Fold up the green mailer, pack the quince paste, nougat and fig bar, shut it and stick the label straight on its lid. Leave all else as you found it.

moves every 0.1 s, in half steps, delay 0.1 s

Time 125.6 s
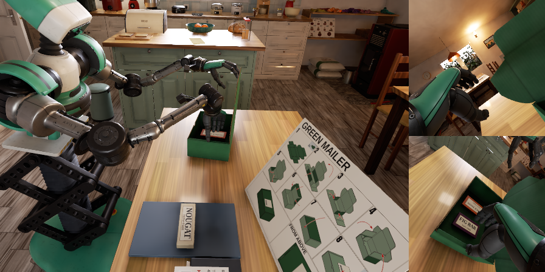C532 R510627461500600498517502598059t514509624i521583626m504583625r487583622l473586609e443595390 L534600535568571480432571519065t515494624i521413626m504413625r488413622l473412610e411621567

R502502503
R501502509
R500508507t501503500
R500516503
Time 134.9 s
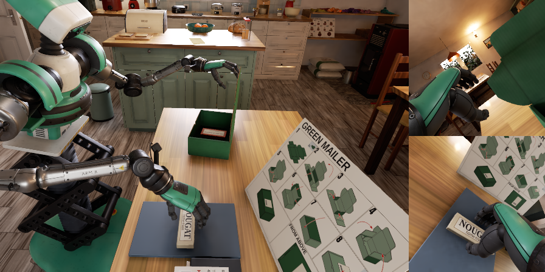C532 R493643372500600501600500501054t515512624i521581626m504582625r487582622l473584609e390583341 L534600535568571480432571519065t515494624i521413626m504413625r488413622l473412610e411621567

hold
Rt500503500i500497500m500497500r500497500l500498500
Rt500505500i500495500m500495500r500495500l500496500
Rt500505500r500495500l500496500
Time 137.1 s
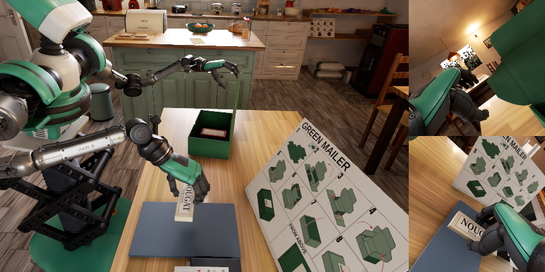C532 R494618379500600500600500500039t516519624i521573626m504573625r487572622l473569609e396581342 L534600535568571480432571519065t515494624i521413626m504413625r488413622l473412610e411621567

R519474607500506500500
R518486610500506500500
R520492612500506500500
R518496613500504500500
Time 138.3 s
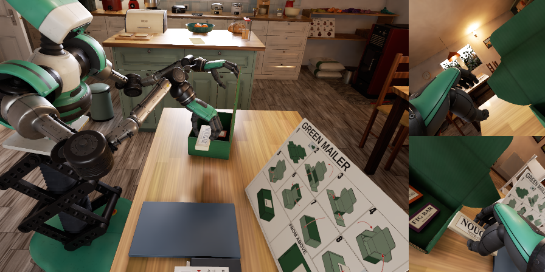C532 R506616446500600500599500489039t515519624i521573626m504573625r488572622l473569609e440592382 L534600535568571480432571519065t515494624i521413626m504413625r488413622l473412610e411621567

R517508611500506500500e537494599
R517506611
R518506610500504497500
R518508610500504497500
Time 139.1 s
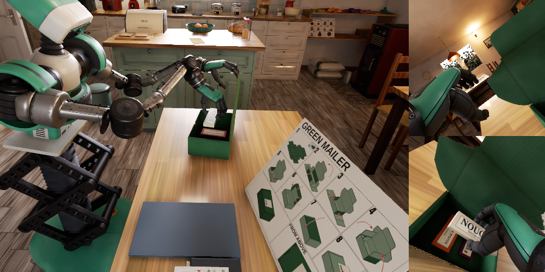C532 R513619487500600500598500482039t515519624i521573626m504573625r488572622l473569609e448589418 L534600535568571480432571519065t515494624i521413626m504413625r488413622l473412610e411621567

hold
hold
hold
R500530500
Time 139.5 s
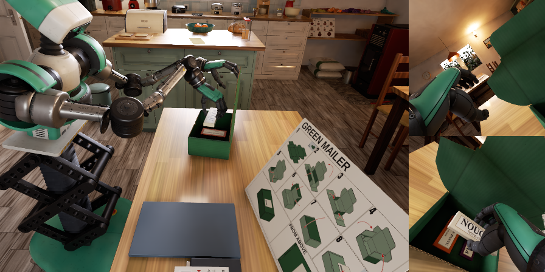C532 R513619486500600500598500482039t515519624i521573626m504573625r488572622l473569609e448589417 L534600535568571480432571519065t515494624i521413626m504413625r488413622l473412610e411621567

R502564499e495524494
R500590497e492534493
R502590499e489536495
R499572498
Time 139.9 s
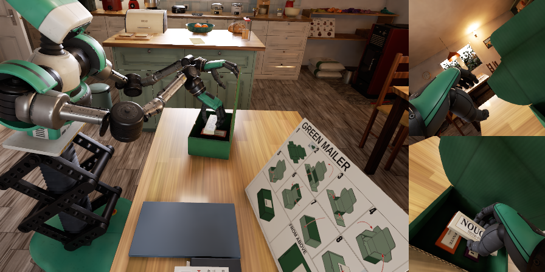C532 R513632486500600500598500482039t515519624i521573626m504573625r488572622l473569609e446595416 L534600535568571480432571519065t515494624i521413626m504413625r488413622l473412610e411621567

R497544500t500509499i500495499m500498500r500499500
R500518500t500503500i500498500m500499500
Rt500499500i500501500m500501500r500501500l500501500
Rt500499500i500502500r500501500l500502500
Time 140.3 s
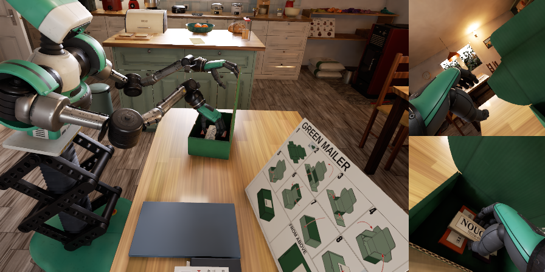C532 R513641486500600501598500482040t515518624i521573626m504573625r488572622l473569609e445598417 L534600535568571480432571519065t515494624i521413626m504413625r488413622l473412610e411621567

Rt500499500i500502500m500502500r500502500l500503500
Rt500498500i500503500m500503500r500503500l500503500
Rt500496500i500505500m500505500r500506500l500506500
Rr500506500l500509500
Rt500499500l500509500
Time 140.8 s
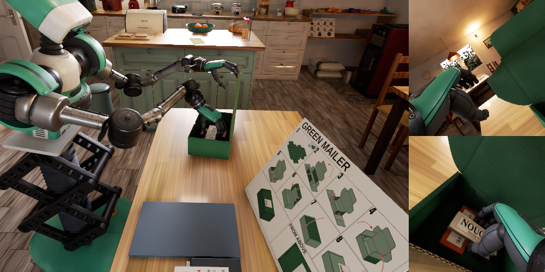C532 R513641486500600500598500482050t515513624i521579626m504578625r488578622l473576609e445598417 L534600535568571480432571519065t515494624i521413626m504413625r488413622l473412610e411621567

hold
hold
hold
R497470500
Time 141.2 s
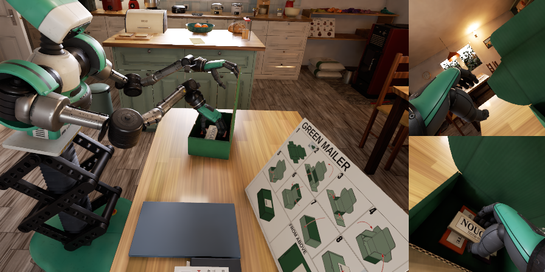C532 R513641486500600500598500482051t515514624i521579626m504579625r488580622l473582609e445598417 L534600535568571480432571519065t515494624i521413626m504413625r488413622l473412610e411621567

R497438500t500498500i500502500m500502500r500502500l499502500
R498408501m500503500
R496396501499500498500e514452502
R494392502498500494500l500501500e513450501
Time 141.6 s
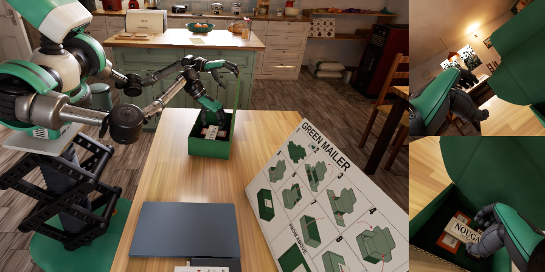C532 R513625486501600500598499482054t515512624i521581626m504582625r488582622l472584609e447591417 L534600535568571480432571519065t515494624i521413626m504413625r488413622l473412610e411621567

R494400499496500488500e509456499
R493410500495500476500e505464494
R493420500494500468500
R493426500495500462500
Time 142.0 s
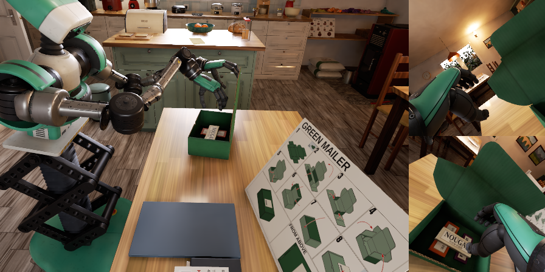C532 R512606486516599497597484483055t515512624i521581626m504582625r488582622l472585609e449584415 L534600535568571480432571519065t515494624i521413626m504413625r488413622l473412610e411621567

R494428499493500460500
R496428498492500461500
R498428497492500461500
R498428497493500460500e502468489
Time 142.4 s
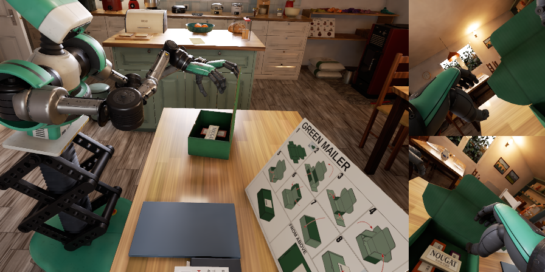C532 R513590486542590492589457484055t515512624i521581626m504582625r488582622l472585609e449579413 L534600535568571480432571519065t515494624i521413626m504413625r488413622l473412610e411621567

R499428496493500460500
R502430493492500461500
R506432491492500461500
R509432491493500460500
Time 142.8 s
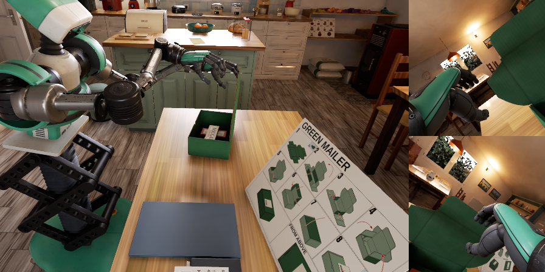C532 R514575484566574488573433487055t515512624i521581626m504582625r488582622l472585609e449573410 L534600535568571480432571519065t515494624i521413626m504413625r488413622l473412610e411621567

R513434491493500460500e499472488
R522436489493500460500e498472487
R529442486493500460500
R544458485493500460500
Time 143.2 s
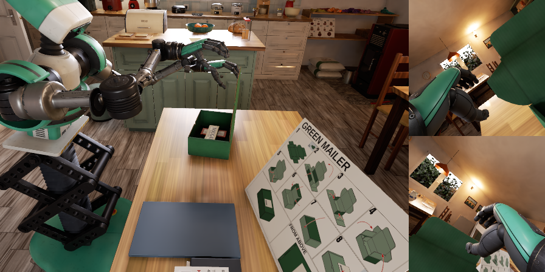C532 R519561482584553485552415491055t515512624i521581626m504582625r488582622l472585609e449568408 L534600535568571480432571519065t515494624i521413626m504413625r488413622l473412610e411621567

R558478485493500463500
R579498482496500474500e501506502
R587510484497500485500e501508512
R561510488
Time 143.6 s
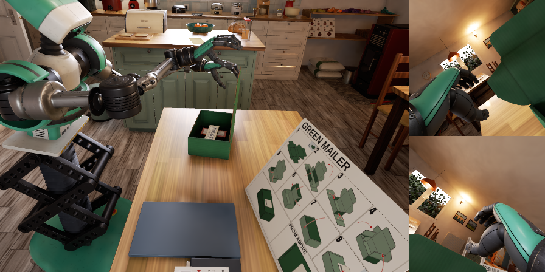C532 R534559479592535483535406494055t515512624i521581626m504582625r488582622l472585609e449569409 L534600535568571480432571519065t515494624i521413626m504413625r488413622l473412610e411621567

hold
R500500500502498499500
hold
hold
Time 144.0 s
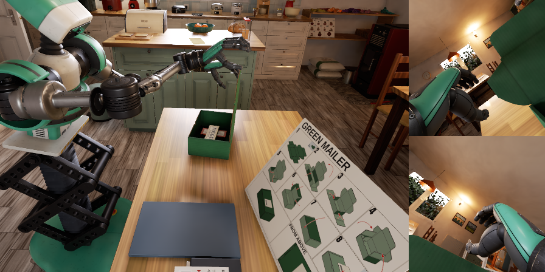C532 R537560478593534484533406494055t515512624i521581626m504582625r488582622l472585609e449570409 L534600535568571480432571519065t515494624i521413626m504413625r488413622l473412610e411621567

hold
hold
R502520499
R506540498
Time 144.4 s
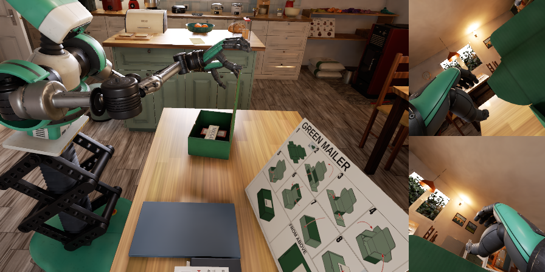C532 R537561478593534484533406494055t515512624i521581626m504582625r488582622l472585609e449570409 L534600535568571480432571519065t515494624i521413626m504413625r488413622l473412610e411621567

R506538498
R498518501
R482514503t500494500
R472514506t500491500e501500494
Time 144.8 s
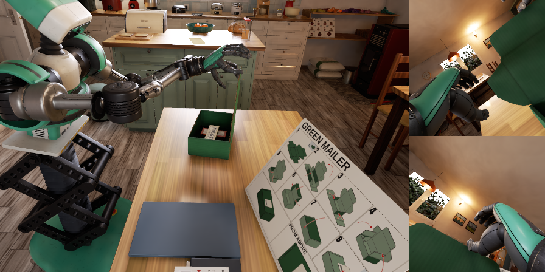C532 R536565478593534484533406494047t515520624i521581626m504582625r488582622l472585609e449573409 L534600535568571480432571519065t515494624i521413626m504413625r488413622l473412610e411621567

R466516508t499488501e500500493
R465520506t499485501e501504494
R463530507t499482501e499510496
R465538506t500479500
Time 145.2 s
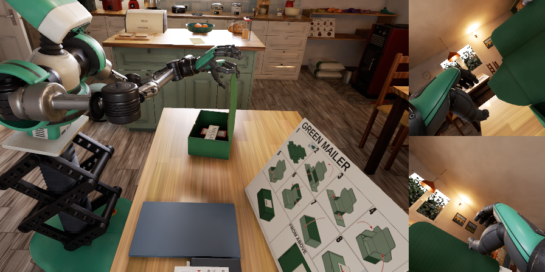C532 R528567480593533484533406494042t515525623i521581626m504582625r488582622l472585609e449573407 L534600535568571480432571519065t515494624i521413626m504413625r488413622l473412610e411621567

R470548507t499475500
R476558505t500470500
R485568503t499464501
R494576502t500458501
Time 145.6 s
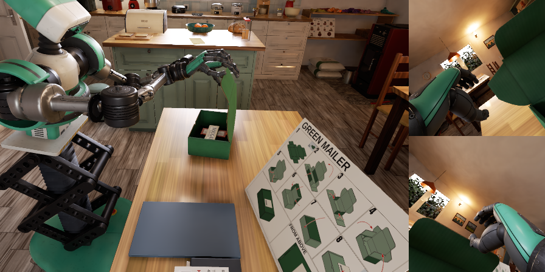C532 R521575481593534484533406494049t515517624i521581626m504582625r488582622l472585609e449577407 L533600535568571480432571519065t515494624i521413626m504413625r488413622l473412610e411621567

R497566500t500469497e501524504
R496558501498500501500t500484497e499520506
R502546499501500509500t500491498e500514503
R512532496503502518500t500496499
